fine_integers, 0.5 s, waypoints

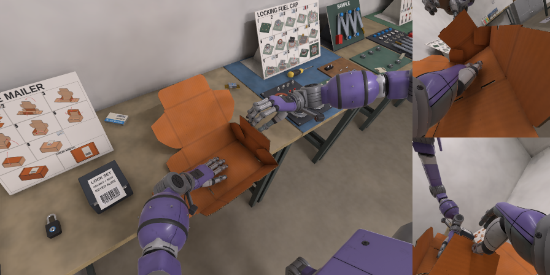R 476 -87 1001, 14 76 -63, 12 62 78, 49, tips 15 15 125, 21 79 125, 4 79 125, -13 79 121. L 482 100 787, 6 -21 -98, -20 96 -22, 30, tips 55 -104 74, 27 -143 97, 5 -154 101, -18 -145 97. Base. Camera 183 341 1520, 51 -39 -77, -57 -82 3
47558,-8700,100116,2592,27615,13174,4877,1523,1537,12452,2100,7908,12538,395,7918,12520,-1254,7927,12142,48191,10011,78666,-3129,30689,-3328,2988,5515,-10361,7436,2690,-14319,9683,450,-15378,10134,-1806,-14519,9708,0,0,0

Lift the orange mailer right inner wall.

47513,-10174,102318,4425,27599,11465,5452,1571,1258,12449,2099,8192,12537,397,8200,12519,-1252,8210,12141,47787,10484,77300,-3170,30981,-2148,1501,5525,-10355,7439,2678,-14139,9883,532,-12577,12335,-1818,-14502,9729,-4,-36,-3
